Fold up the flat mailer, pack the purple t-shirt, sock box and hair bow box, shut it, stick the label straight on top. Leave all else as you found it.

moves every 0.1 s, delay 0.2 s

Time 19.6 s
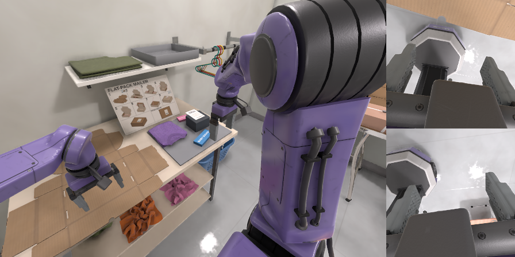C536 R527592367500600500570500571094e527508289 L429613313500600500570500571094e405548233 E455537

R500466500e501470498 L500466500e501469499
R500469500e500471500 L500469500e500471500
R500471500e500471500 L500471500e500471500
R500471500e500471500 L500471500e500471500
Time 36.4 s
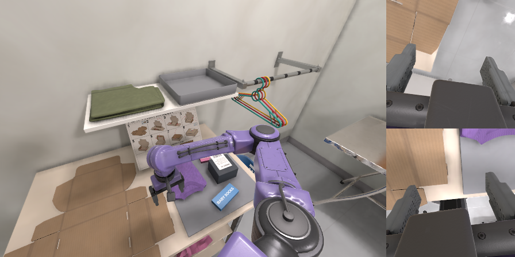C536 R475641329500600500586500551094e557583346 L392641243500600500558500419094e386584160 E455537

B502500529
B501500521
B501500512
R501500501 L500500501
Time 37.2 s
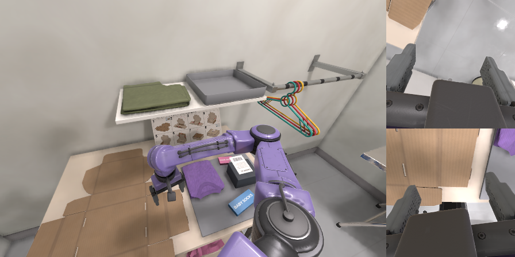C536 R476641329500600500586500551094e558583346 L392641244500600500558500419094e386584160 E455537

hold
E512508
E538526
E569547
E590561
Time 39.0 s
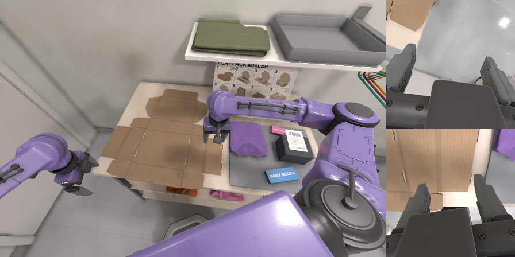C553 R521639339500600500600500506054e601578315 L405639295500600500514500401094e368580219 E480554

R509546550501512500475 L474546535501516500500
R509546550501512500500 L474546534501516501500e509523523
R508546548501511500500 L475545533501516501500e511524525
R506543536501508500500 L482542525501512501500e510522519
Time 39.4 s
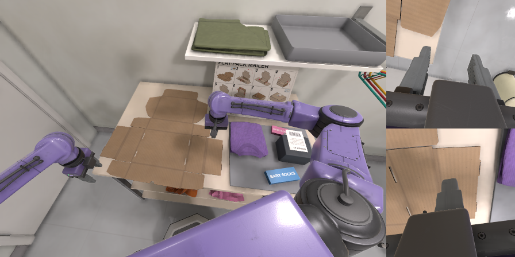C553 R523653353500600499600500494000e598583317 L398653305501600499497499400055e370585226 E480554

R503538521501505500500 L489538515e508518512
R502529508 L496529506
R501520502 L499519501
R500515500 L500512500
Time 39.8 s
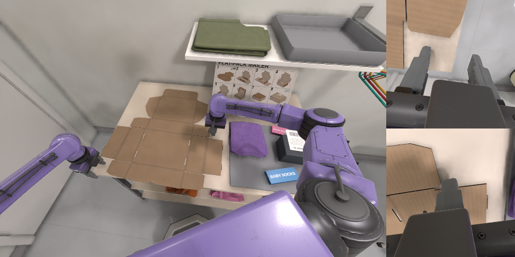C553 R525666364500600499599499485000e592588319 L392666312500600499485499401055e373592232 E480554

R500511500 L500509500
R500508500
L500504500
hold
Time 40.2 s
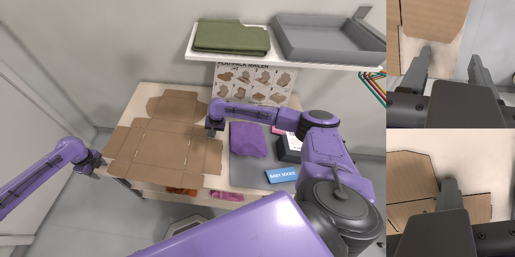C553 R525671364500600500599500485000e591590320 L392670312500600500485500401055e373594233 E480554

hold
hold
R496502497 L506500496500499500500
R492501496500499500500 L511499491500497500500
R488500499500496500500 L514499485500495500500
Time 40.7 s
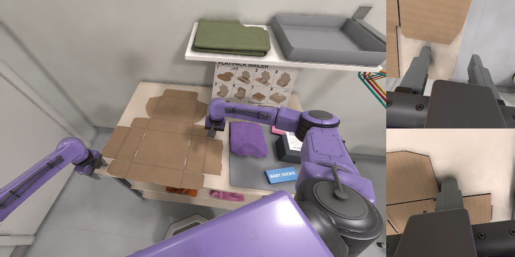C553 R525671365500600500599500485000e591590320 L392671313500600500485500401055e374594234 E480554

R487500504499494501500 L512499481500493500500
R487500510500492500500 L510500478500492500500
R487500515500491500500 L510501477500491499500
R489500516500490500500e485506506 L511501477500491499500
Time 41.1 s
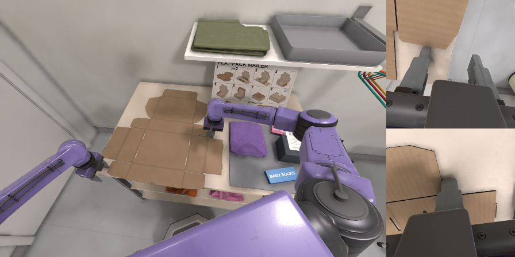C553 R523671364500600500599500488000e589591320 L395671309499600500489500401055e372593231 E480554

R490500516500490501500 L513500478500491499500
R490500516500490501500 L513500478499492500500
R489500516500491501500 L513500478499492500500
R488500515500491500500 L513500478499491500500e498499486
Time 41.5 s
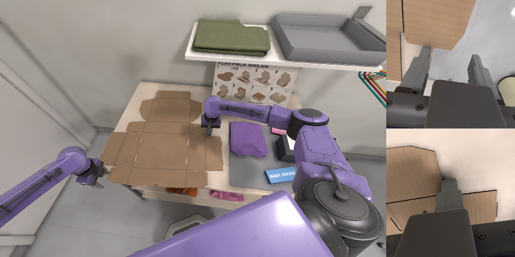C553 R520671369500600500600500497000e585592322 L398671302500600501498501400055e371591226 E480554

R488500515500491500500 L513500478500491499500
R487500515500490500500 L514500479500491499500
R487500514500490500500 L514501479500491499500
R487500514500490500500 L515501479500491500500
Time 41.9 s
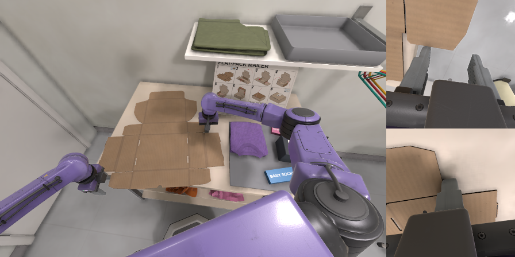C553 R517671373500600500600500507000e580593324 L402670295500600500507500400055e370591222 E480554

R487500513500491500500 L515501479500491500500
R487500513501491501500 L516500479500492500500
R487500513501491501500 L516500480500491500500
R486500512501491501500e482505503 L517500480500491500500
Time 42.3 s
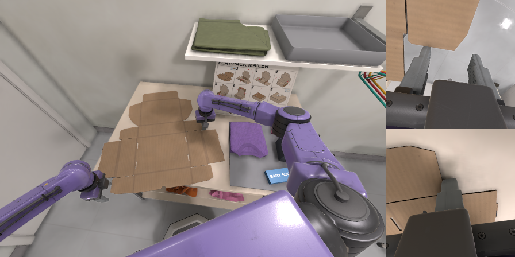C553 R513671377501600500599499517000e574593326 L407671289500600500517500401055e370590218 E480554

R486500512500491500500e480505502 L517500481499491499500
R485501511500491500500 L518500481500491499500
R485500511500491500500 L518500482500491499500
R485500510500491500500 L518500481500491500500
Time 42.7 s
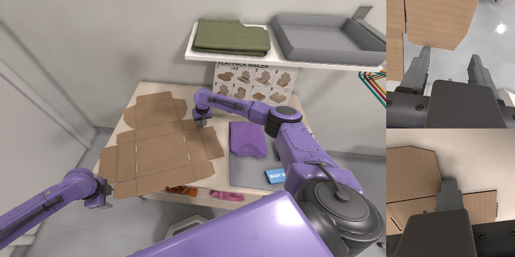C553 R509671381500600500596500526000e569594327 L412671283499600500527501404055e370589215 E480554

R486500510500491500500 L517500483500492500500
R489500508 L513500488500494500500
L508500493
hold
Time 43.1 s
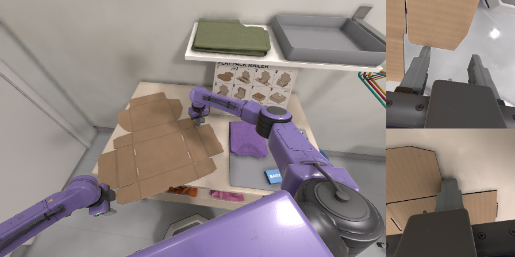C553 R504671384500600500594500535000e562595327 L417671277500600500536500407055e370588214 E480554

hold
hold
R503488504 L497500498
R503476506 L494501496500500499500
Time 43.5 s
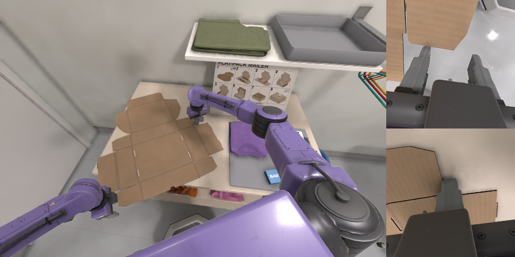C553 R503671386500600500592500538000e559595328 L419671276500600501539501408055e370589214 E480554

R493471499500500501500e505490503 L493503495501500496500
R477475486499500503500e502493502 L494506494503500492500
R461484471499500504500e497499501 L497508495505500488500
R450490462498500504500e491501500 L500509496506500485500
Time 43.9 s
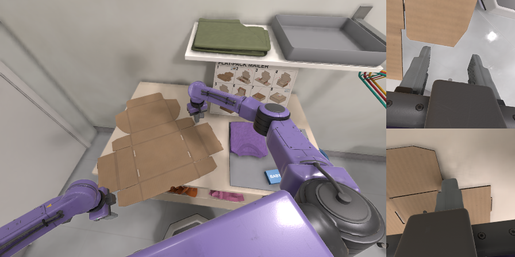C553 R502665386500600500592500538000e560592328 L418671274502600501539500408055e369588212 E480554

R444495456498500504500e485502500 L502508498506500484500
R442497453498500504500e481503500 L503508499507500483500
R441498453498500505500e478502500 L503508499507500484500
R441498453498500505500e477504498 L503508499507500484500
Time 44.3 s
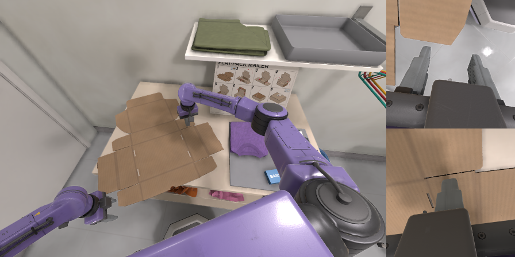C553 R488662375496600498592505538000e559592329 L418674273517598507538500408055e369584206 E480554

R441498453498500505500e472504498 L503507499507500484500
R441498453498500505500e470505496 L503507499507500483500
R441497452498499505500e467505495 L504506500507500483500
R442498453498499505500e466504494 L505506500507499483500
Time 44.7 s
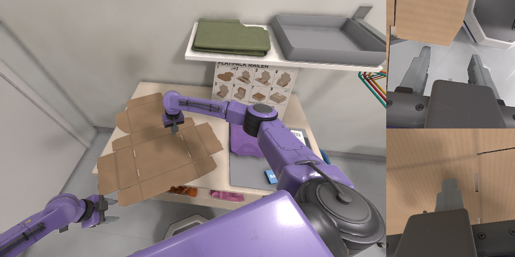C553 R470661361491600497592510538000e552593328 L419676273533593513538500408055e370582201 E480554

R445501456498500505500e465506492 L509506503507499484500
R451507461498500504500e467507490 L513505504507500484500
R465517472e474511489 L516505506507500484500
R480525483499500502500 L516504507507500485500
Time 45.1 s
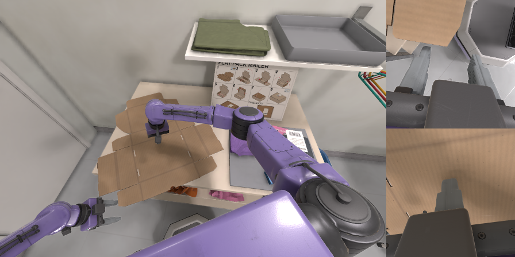C553 R453661347486599495591515538000e542595327 L421678273549585520539500408055e370581199 E480554

R492526493 L512499506505500488500
R498520498 L508492504504500492500
R500515500 L504487502502500494500
R500512500 L503482500502500496500
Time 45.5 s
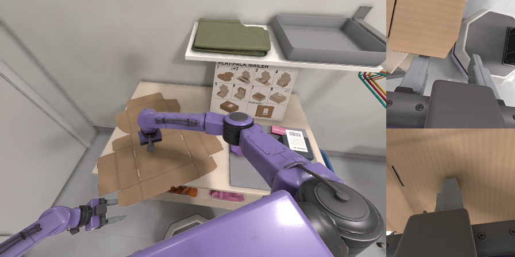C553 R446667341484599493591517538000e535598323 L425679275561575526539500408055e370584201 E480554

R500511500 L503473501
R500512500 L505463502
R500512500 L512455506499500502500
L519453509497500505500
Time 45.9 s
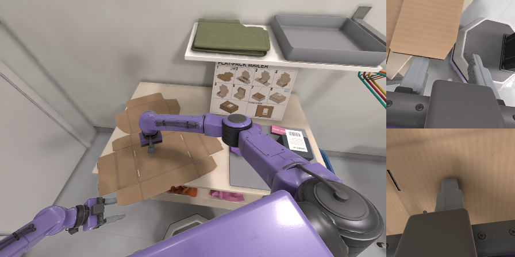C553 R446670342484598494591517538000e533599323 L426673276564572527539500408055e370582200 E480554

L529456513495500510500
R500512500 L536464515493501515500
L542474518491501521500e496525538
L544485520489500526500e498540561
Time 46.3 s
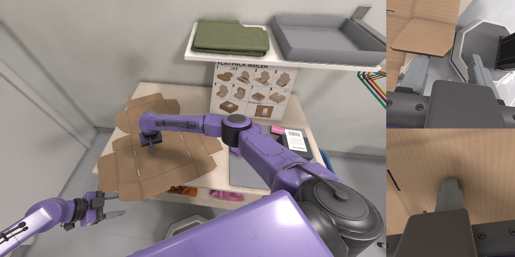C553 R445670342484598494591517538000e533599323 L432660278559576525538500408055e370577197 E480554

L545497523488499530500e506552585
L543506524488498532500
L540514524490498531500
R500512500 L536521521491498528500
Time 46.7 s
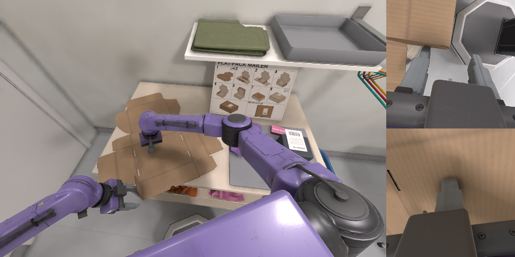C553 R446670342484598494591517538000e533599324 L446655283538592513537498407055e369586212 E480554

L532525517492499525500
L528527514493500521500e543521569
L520525510495500514500
L511522506
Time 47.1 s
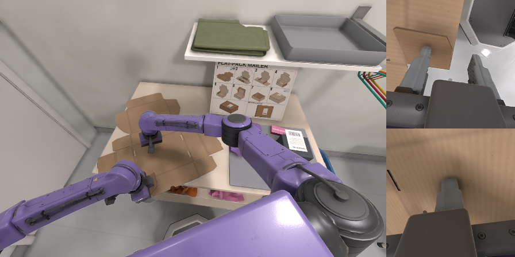C553 R445670342484598494591517538000e533599323 L457661289509599504539500408055e377599242 E480554

L504515503
hold
hold
hold
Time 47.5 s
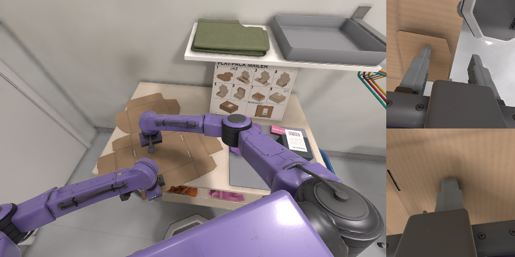C553 R445670342484598494591518538000e533599323 L461667291500600500539500408055e386603254 E480554

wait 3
L498501503
hold
hold
L498501503
hold
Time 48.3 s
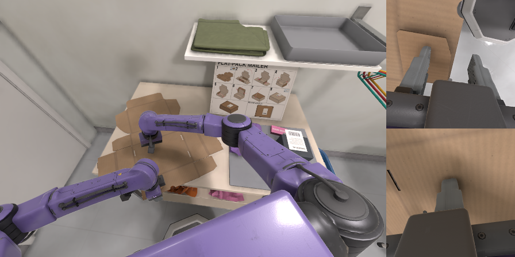C553 R445670342484598494591518538000e533599323 L461668291500600500539500408055e386604254 E480554

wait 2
L505492503502500501500
L513482504504500502500
L522476505507500503500e514495522
L528477506508500504500e519496526
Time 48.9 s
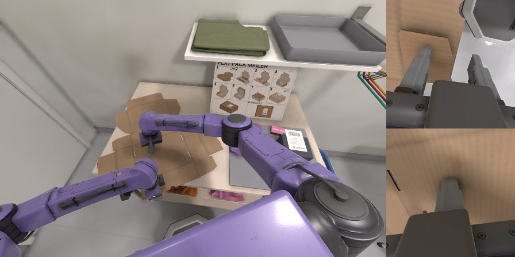C553 R445670342484598494591517538000e533599323 L461667291500600501539501408055e386603254 E480554

L532480505509500504500e524497529
L531485505511500504500e527496529
L520501500519500508500e522504519
L503517495527500511500e515512506
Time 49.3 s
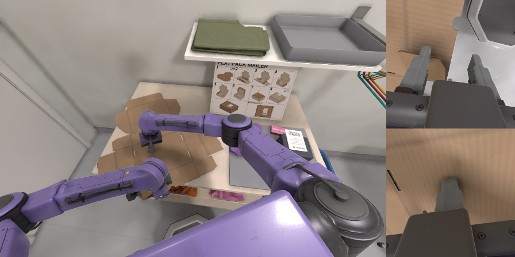C553 R445670342484598494591517538000e533599323 L468660292496600509539509408055e391602261 E480554

L482528490530500512500e500515490
L465530489528500510500e485512478
L453528490524500508500e475505471
L449526494521500508500e472500470
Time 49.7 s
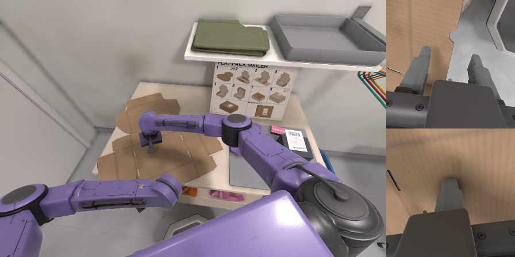C553 R445670342483598494591518538000e533599323 L472663291486594531536534413055e396604265 E480554

L456519508517500507500e478494480
L466510522513500505500e486490490
L479493525508500503500e490487497
L488477521e490485499
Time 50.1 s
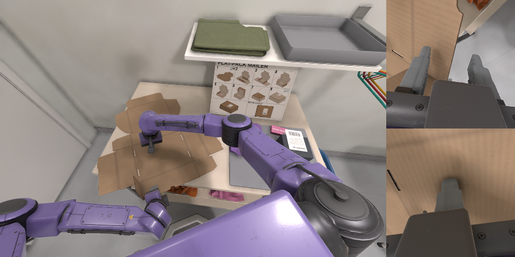C553 R446670342484598494591517538000e533599323 L458671289478582552532557424055e389605257 E480554

L493467515497501498500e487478498
L493465516492502494500e482470495
L490468522486503490500e478463491
L488473527482503487500
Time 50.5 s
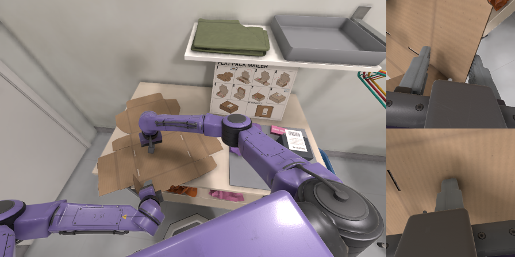C553 R445670342484598494591518538000e533599323 L453666294476579557531562428056e386600256 E480554

L487478531478503484500
L487483534474503482500
L486490535470502480500e491478494
L487495535469502479500e498487501
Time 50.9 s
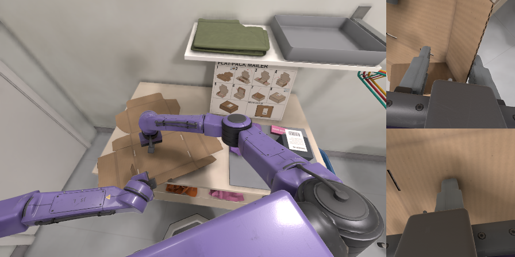C553 R445670342484598494591518538000e533599324 L451658300487589543535545418056e379589253 E480554

L491498527476501483500
L495498518
L498499510494500494500
hold
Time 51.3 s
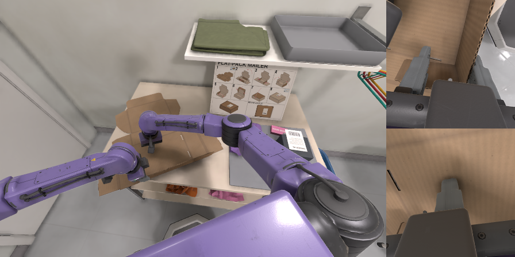C553 R445670342484598494591518538000e533599323 L447656309506599514539510408056e378584252 E480554

hold
hold
L504501492498500499460
L507501483496500498460
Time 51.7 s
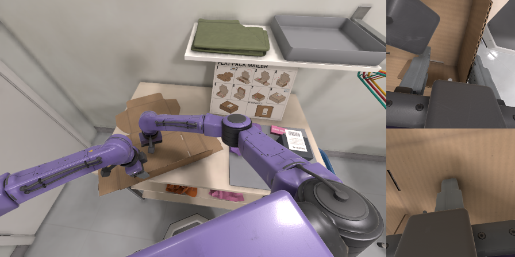C553 R445670342484598494591517538000e533599323 L446655310511599509539504408055e378583253 E480554

L508501482496500498460
L503501492498500499482
L501505499
L500509500
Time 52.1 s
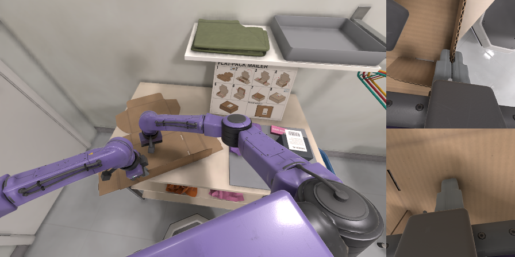C553 R445670343484598494591517538000e533599324 L448655306512599507539501408004e377583252 E480554

L500510500
L500510501
hold
hold
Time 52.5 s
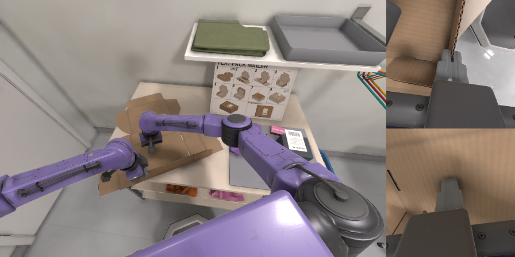C553 R445670342484598494591517538000e533599324 L449656306512599507539501408003e377583252 E480554

R502490500499500499540e506498503
R507471500499500499540e515489509
R525460501498500499540e533484515
R544458503498500500527e551482517
R561468503497500499500e564485514
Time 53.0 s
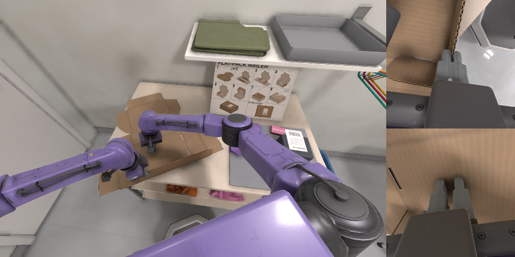C553 R446668341484599494591517538028e534599324 L449655305512599506539501408003e378583252 E480554

R569476503e570488509
R573481503497500498500e571488504
R574482503497499498500e570487499
R574482503496499498500e568485494
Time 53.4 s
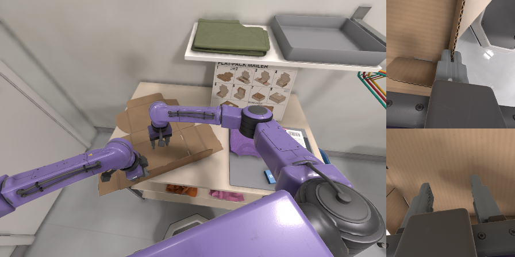C553 R461657342484598492591518538055e551594329 L449655305513599506539501408003e377583252 E480554

R575482503e566485489
R575483503496500498500e565485484
R575483502e564485479
R574484499496500498500e561484475
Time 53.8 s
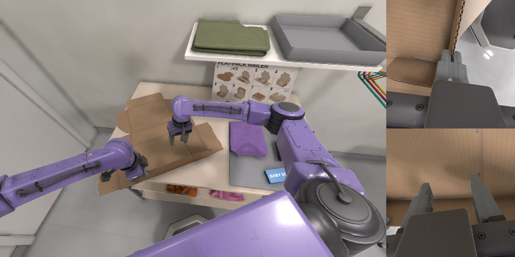C553 R483651343485598490591518538055e572590328 L449655305513599506539501408003e377583251 E480554

R572485494e560483470
R565489479e556485466
R558495463
R550504450
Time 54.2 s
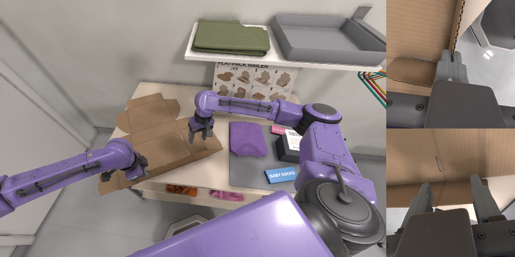C553 R505646343486598487591518537055e591585321 L449655305513599506539501408003e377583251 E480554

R542513448
R529532461
R515547482
R502546511e493517504
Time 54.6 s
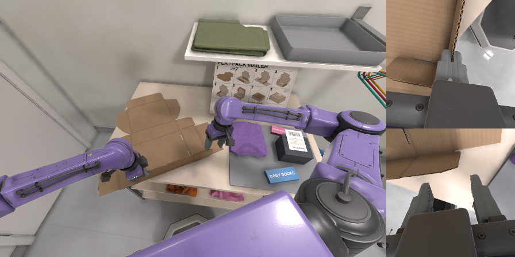C553 R522646331487598487591517537055e607581310 L449655305513599507539501408003e377583251 E480554

R492535534499500499500e482518516
R483519548500500498500
R474509551501500497500
R463503547
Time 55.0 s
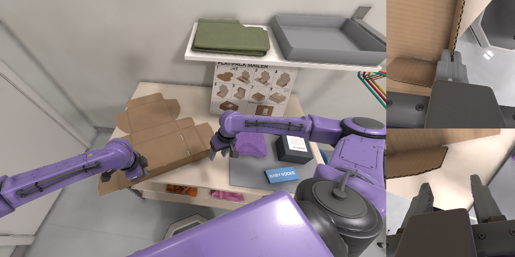C553 R525658329487598486591517537055e608584308 L449655305513599507539501408003e377583251 E480554

R455502539502500497500
R447500527502500497500e448511531
R443499515502500496500e447511527
R441499500502500496500e448510523
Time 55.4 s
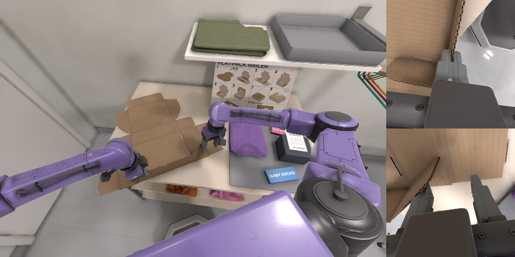C553 R516660343490599486592515537055e596588318 L449655305513599506539501408003e377583251 E480554

R443499487e453508518
R448500473501500498500e461506513
R456500462501500499500
R468500452
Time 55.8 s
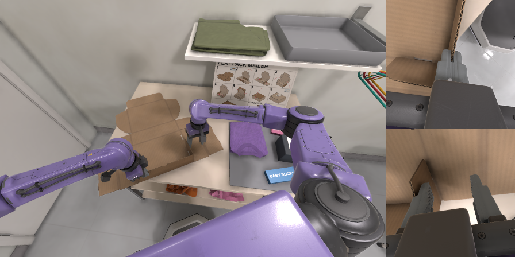C553 R499660345494599488592510538055e580591325 L449655305513599506539501408003e377583251 E480554

R479500448e489503502
R489500459
hold
hold
